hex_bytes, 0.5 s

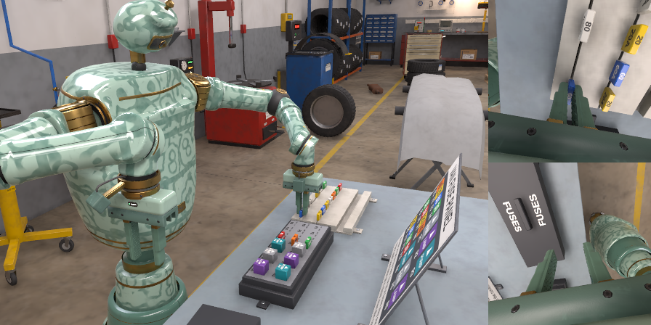R -180 397 679, -1 100 1, -92 -1 39, 40. L 163 578 1230, 0 100 0, 90 0 -44, 8. Base. Camera 618, -1 32 95, 100 3 0

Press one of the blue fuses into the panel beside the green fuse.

800800800800800800A3D7EC8056B4800800800FF2800800800
